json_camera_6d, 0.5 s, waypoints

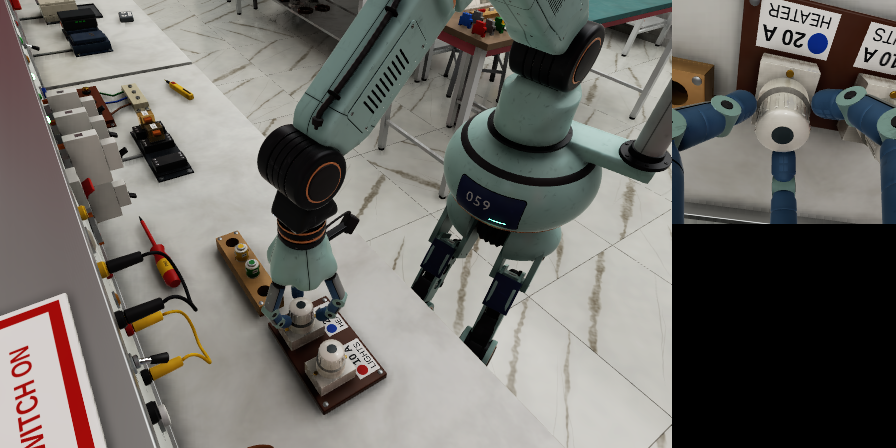R -50 123 659, -5 74 67, 25 66 -71, 42, tips 0 -29 146, 25 14 146, -26 15 146. Base. Camera 607, 5 -74 -67
{"arm": {"position": [-0.050, 0.123, 0.659], "rotation": [0.966, -0.134, 0.221, 0.254, 0.661, -0.706], "gripper": 0.042, "thumb": [0.000, -0.029, 0.146], "index": [0.025, 0.014, 0.146], "middle": [-0.026, 0.015, 0.146]}, "base": [0.000, 0.000, 0.000]}

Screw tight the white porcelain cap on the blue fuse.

{"arm": {"position": [-0.050, 0.123, 0.659], "rotation": [0.418, -0.593, 0.688, 0.907, 0.316, -0.279], "gripper": 0.028, "thumb": [0.000, -0.025, 0.146], "index": [0.021, 0.012, 0.146], "middle": [-0.017, 0.009, 0.146]}, "base": [0.000, 0.000, 0.000]}
